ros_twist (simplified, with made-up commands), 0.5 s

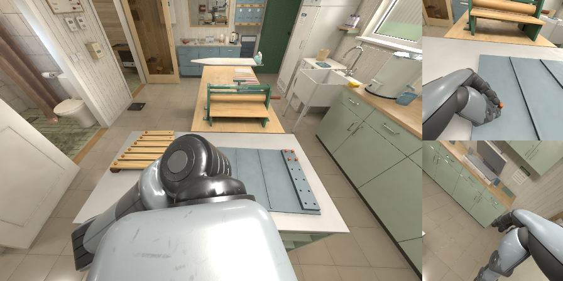R 585 -68 489, 0 0 -100, 100 0 0, 96, tips 17 -13 122, 29 106 123, 6 107 125, -18 107 121. L 170 493 48, 66 -9 -75, 4 -99 16, 0, tips 17 -37 123, 24 -56 125, 6 -44 75, -13 -40 67. Base. Head 83 45. Camera 60 81 738, 9 70 -70, 99 -12 0

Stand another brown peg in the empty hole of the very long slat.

right_twist: {linear: {x: 0.000, y: 0.000, z: 0.000}, angular: {x: 0.00, y: 0.00, z: 0.00}}
right_gripper: {position: 0.096}
right_thumb: {thumb_x: 0.000, thumb_y: 0.000, thumb_z: 0.000}
right_index: {index_x: 0.000, index_y: 0.000, index_z: 0.000}
right_middle: {middle_x: 0.000, middle_y: 0.000, middle_z: 0.000}
right_ring: {ring_x: 0.000, ring_y: 0.000, ring_z: 0.000}
left_twist: {linear: {x: 0.026, y: -0.004, z: 0.000}, angular: {x: 0.00, y: 0.00, z: 0.00}}
left_gripper: {position: 0.000}
left_thumb: {thumb_x: 0.000, thumb_y: 0.003, thumb_z: -0.001}
left_index: {index_x: 0.000, index_y: -0.003, index_z: 0.000}
left_middle: {middle_x: 0.000, middle_y: 0.000, middle_z: 0.000}
left_ring: {ring_x: 0.000, ring_y: 0.000, ring_z: 0.000}
cmd_vel: {linear: {x: 0.000, y: 0.000}, angular: {z: 0.000}}
head: {pan: 0.00, tilt: 0.00}
